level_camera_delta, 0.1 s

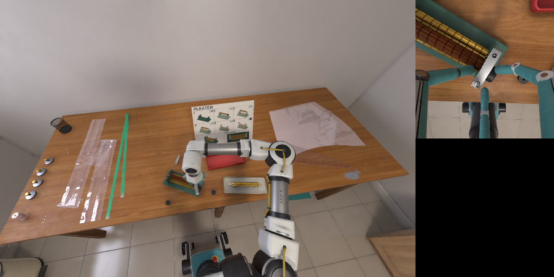R -67 877 289, 0 100 0, 95 0 -32, 40, tips 0 -26 199, 23 13 199, -23 13 199. Camera 1760, 0 82 58, 100 0 0

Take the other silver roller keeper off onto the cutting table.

R500500500500500500499t500503500i498499500m502499500
